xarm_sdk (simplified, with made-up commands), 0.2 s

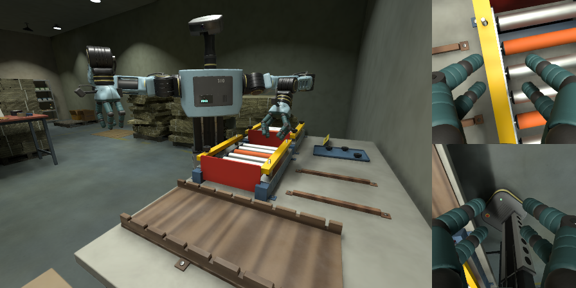R 332 -419 261, 0 0 -100, -78 -63 0, 39, tips 19 -28 131, 19 28 131, -19 28 131, -19 -28 131. L 375 193 185, 30 -40 -87, -80 -60 0, 45, tips 19 31 131, 19 -30 131, -19 -30 131, -19 30 131. Base. Camera 1086 -191 379, -94 19 -28, 20 98 -3
right.set_servo_cartesian([332.3, -419.3, 260.7, -179.9, 0.0, -50.9])
right.set_gripper_position(300)
right.move_thumb(18.8, -27.7, 131.1)
right.move_index(18.6, 28.0, 131.0)
right.move_middle(-18.6, 27.7, 131.1)
right.move_ring(-18.6, -27.9, 130.9)
left.set_servo_cartesian([375.3, 192.9, 185.5, 179.8, -29.9, -53.3])
left.set_gripper_position(339)
left.move_thumb(18.7, 30.6, 131.3)
left.move_index(18.6, -30.1, 131.0)
left.move_middle(-18.6, -30.3, 130.9)
left.move_ring(-18.6, 30.4, 131.1)
base.move(0.0, 0.0, 0.0)

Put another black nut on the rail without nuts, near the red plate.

right.set_servo_cartesian([332.2, -419.5, 260.7, -179.9, -0.1, -50.9])
right.set_gripper_position(299)
right.move_thumb(18.8, -27.7, 131.0)
right.move_index(18.6, 28.1, 131.0)
right.move_middle(-18.6, 27.6, 131.0)
right.move_ring(-18.6, -28.4, 130.8)
left.set_servo_cartesian([383.9, 258.8, 184.1, 180.0, -29.4, -40.9])
left.move_thumb(18.7, 30.7, 131.3)
left.move_index(18.6, -30.2, 131.0)
left.move_middle(-18.6, -30.4, 131.0)
left.move_ring(-18.6, 30.5, 131.1)
